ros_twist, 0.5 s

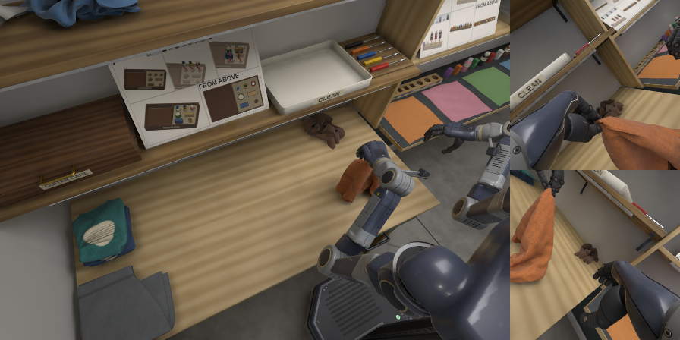R 419 -399 201, 22 13 -97, 84 47 26, 69, tips 15 5 124, 21 89 125, 4 89 125, -12 90 122, -27 89 109. L 464 -78 263, 38 -18 -91, -82 39 -42, 0, tips 15 -40 125, 22 -52 126, 3 -48 125, -12 -47 122, -28 -48 109. Base. Camera 118 536 1063, 50 -23 -84, -44 -90 -1

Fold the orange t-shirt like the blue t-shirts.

right_twist: {linear: {x: 0.000, y: 0.000, z: 0.000}, angular: {x: 0.00, y: 0.00, z: 0.00}}
right_gripper: {position: 0.070}
right_thumb: {thumb_x: 0.000, thumb_y: 0.000, thumb_z: 0.000}
right_index: {index_x: 0.000, index_y: 0.000, index_z: 0.000}
right_middle: {middle_x: 0.000, middle_y: 0.000, middle_z: 0.000}
right_ring: {ring_x: 0.000, ring_y: 0.000, ring_z: 0.000}
right_little: {little_x: 0.000, little_y: 0.000, little_z: 0.000}
left_twist: {linear: {x: 0.000, y: 0.029, z: 0.099}, angular: {x: -0.14, y: -0.22, z: -0.18}}
left_gripper: {position: 0.000}
left_thumb: {thumb_x: 0.000, thumb_y: 0.000, thumb_z: 0.000}
left_index: {index_x: 0.000, index_y: 0.000, index_z: 0.000}
left_middle: {middle_x: 0.000, middle_y: 0.000, middle_z: 0.000}
left_ring: {ring_x: 0.000, ring_y: 0.000, ring_z: 0.000}
left_little: {little_x: 0.000, little_y: 0.000, little_z: 0.000}
cmd_vel: {linear: {x: 0.000, y: 0.000}, angular: {z: 0.000}}
